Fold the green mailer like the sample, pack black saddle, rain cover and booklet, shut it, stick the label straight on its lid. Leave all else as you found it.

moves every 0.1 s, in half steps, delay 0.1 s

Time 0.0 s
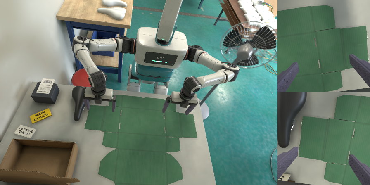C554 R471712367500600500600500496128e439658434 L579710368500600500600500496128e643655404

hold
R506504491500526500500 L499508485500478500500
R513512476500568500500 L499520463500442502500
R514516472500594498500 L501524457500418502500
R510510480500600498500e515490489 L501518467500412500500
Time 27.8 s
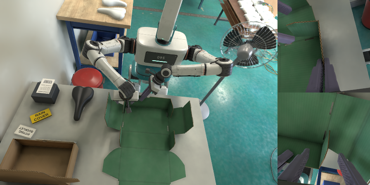C554 R504715379499597525401502487092e457650420 L530728397457590487504516599005e632650403

R493486403467430489529e512502490 L499500484533500499500
R495496403474422489500e514514482 L500500492520500500500
R498504408480416490500e517520479 L500502498
R498512418487412493500e522524474 L500508500
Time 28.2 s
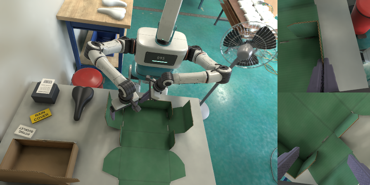C554 R503713358499600504425502434121e460652417 L530728394458591501504501600003e632656400

R497522426493410496500e529528469 L500514500
R496528432496408499500 L500512500
R498528438498412500500
R500520459500442500500
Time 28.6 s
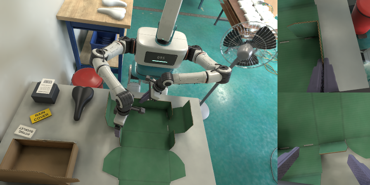C554 R502718343500600500484500401121e468659409 L530728394458591501504501600003e632656400

R500510482500472500500
R499504494498490500500
hold
hold
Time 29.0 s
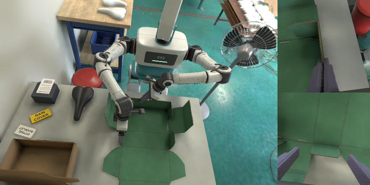C554 R502720341500600500497500400121e470661408 L530728394458591501504501600003e632656400

hold
R496530497500502500496 L500512500
R495560493500502500486 L500514500
R497572493 L500516500
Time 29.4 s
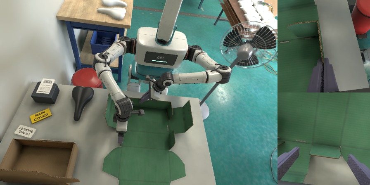C554 R502726340500600500496500400121e469663407 L530728394458591501504501600003e632656400

R500560498500502500480
R500526510
R500490522500500500500
R501468535
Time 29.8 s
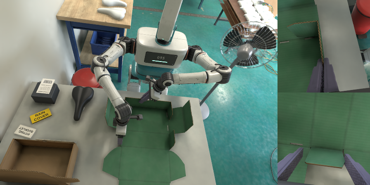C554 R502732341500600499495499400103e466666408 L530728394458591501504501600003e632657400

R503462544
R503462554
R502464562e470474527
R503472568e470474529
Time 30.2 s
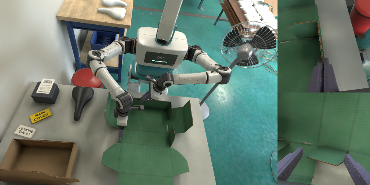C554 R502723350500600497495497400103e459660414 L530729395457590502505500600003e633657400

R503482568
R501496547
hold
hold
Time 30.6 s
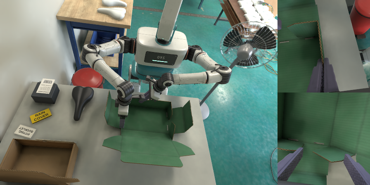C554 R503719359500600497495497400103e454657418 L530729395457590502505500600003e633657400

hold
R499504526508500500479
R499502547506500499462
R499508553
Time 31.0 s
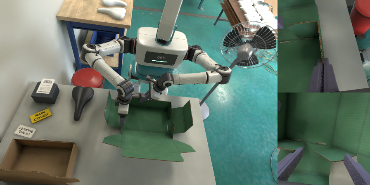C554 R503718363500600497495497400102e452657420 L530729395457590502505500600003e633657400

R499514547506500501460
R500520541
R499518535506500499500
R500518522
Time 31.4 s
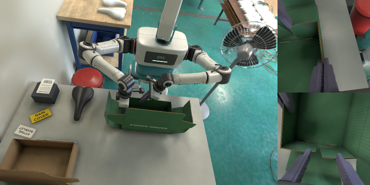C554 R503721372500600498495498400063e448658424 L530729395457590502505500600003e633657400

R502516509
R503514505
R501514504
hold
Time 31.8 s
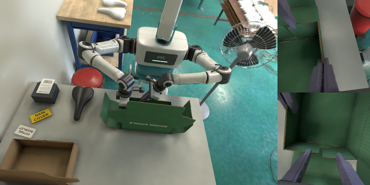C554 R503721372500600498495498400062e448658424 L530729395457590502505500600003e633657400

hold
L499512496500496498527
hold
hold
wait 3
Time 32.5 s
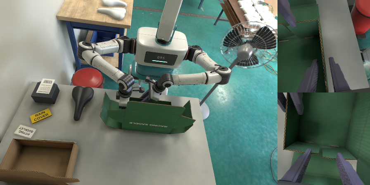C554 R503721372500600498495498400062e448658424 L530730395458591502504500600030e632657400

L500478498
L500440498
L509416494500494500500
L527412487502484500500e527456528
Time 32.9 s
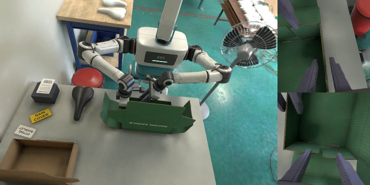C554 R503721372500600499495499400062e448658424 L530721394458591501503500600030e634653402

L556428475504464501505
L590452459504440501500
L614470450506426501509
L621476447506422501500
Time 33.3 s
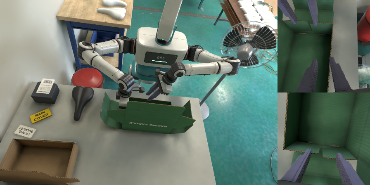C554 R503721372500600499495499400062e448658424 L545707387459590488469498595031e649645412

L621478447506422501504e571478561
L623478447506424499500e559482559
L623476449506424499504e548488553
L625476450506422499500e537490548
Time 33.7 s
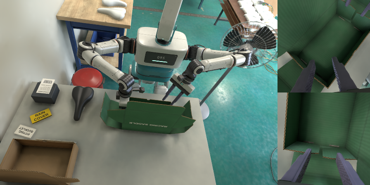C554 R503721372500600499495499400062e448658424 L573702376469591471421493561047e664642425

L625480450504426501503e536496544
L625486450499434504500e543510541
L623496447490448510500e560534547
L619510449478468518500e583570562
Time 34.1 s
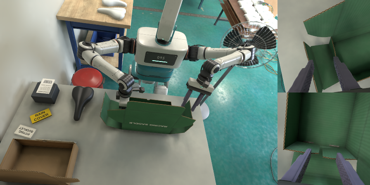C554 R503721372500600499495499400062e448658424 L600698365484590460402489513050e675645435

L594536450471484521505e579588561
L555564452472492517500
L520566461480496510500
L502546478489498506500
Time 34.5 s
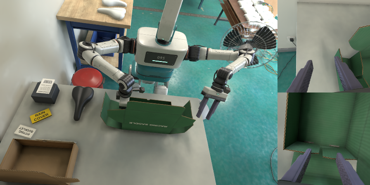C554 R503721372500600499495499400062e448658424 L617707355478578441403476504055e688662445

L498526491
L499510496498500500500
L498502498
hold
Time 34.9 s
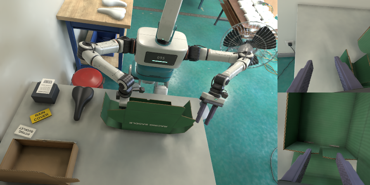C554 R503721372500600499495499400062e448658424 L617712353477575438404474505055e688664445

hold
L480526500502500521510
L461550500502500541519
L461552500502500549500
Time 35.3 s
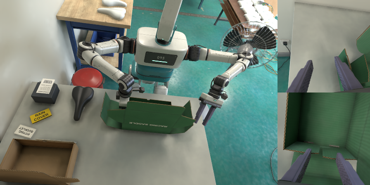C554 R503721372500600499495499400062e448658424 L613717353466571439409460505055e690669446

L461542502502500551523
L453534503502500551500
L444530503503500546500
L439524500502500539500e494522478
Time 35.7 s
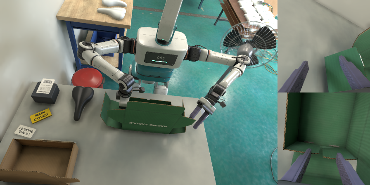C554 R503721372500600499495499400062e448658424 L602725354442555440430429503078e692677448

L436516501500502529500
L440494504502502502500
L444470503500502478492
L445464501498500469500
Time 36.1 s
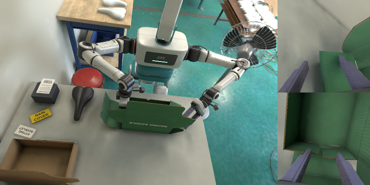C554 R503721372500600499495499400062e448658424 L589724354439552441433426504078e689676440

L443470501499498467500
L438482502498500461500
L438494502497500453500e410424410
L447510501497500446497e389418414
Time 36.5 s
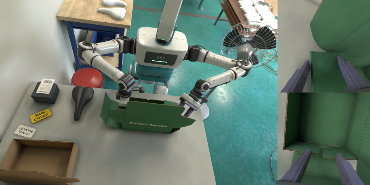C554 R503721372500600499495499400062e448658424 L576719355457567439414449504070e674662422

L457524499497500444489e379430424
L478544500498500449500e390454441
L496558499499500453493
L504564499499500463500
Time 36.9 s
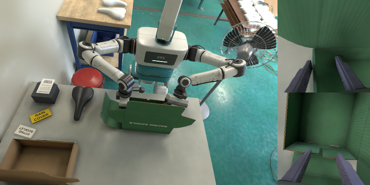C554 R503721372500600499495499400062e448658424 L571727355487577437401487505053e650651409

L504562501499500473490
L510540500499500485485
L510518500501502496490
L515510499502500500490
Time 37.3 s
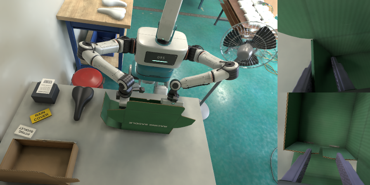C554 R503721372500600499495499400062e448658424 L573735355497577437400500505034e644653405

L517506497502500500490
L517504497500500500480
L519502498
Le503494505
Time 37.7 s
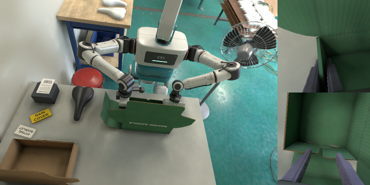C554 R503721372500600499495499400062e448658424 L576736355495577437400499506011e647654406

L509500498500498498500
L507500497
L507500497500498498497
hold
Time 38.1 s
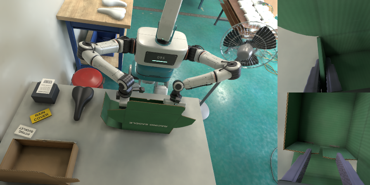C554 R503721372501600499495499400062e448658424 L577736355496578437400500506009e647653406

L505500497
hold
hold
hold
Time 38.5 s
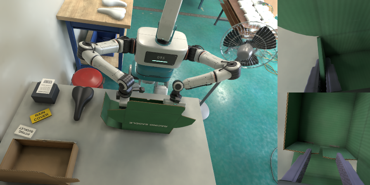C554 R503721372501600499495499400062e448658424 L577737355496578437400500506009e647653406

L503510496
L501520496
L501532496
L500542498
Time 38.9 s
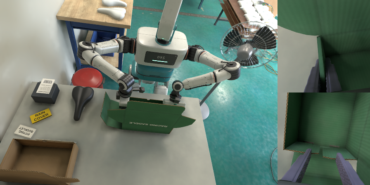C554 R503721372500600499495499400062e448658423 L577738355497577436400500505009e646654406

L500546498
L500548498
L501542494
hold
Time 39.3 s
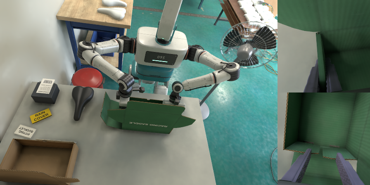C554 R503721372501600499495499400062e448658423 L577740356497580440400500505010e646655405

hold
L500534490
L500534490490500500510
hold
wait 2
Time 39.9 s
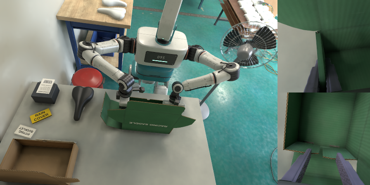C554 R503721372501600499495499400062e448658423 L577740356497581441400500505010e646655405

hold
hold
L507528487485498495516
L513522486485498485500
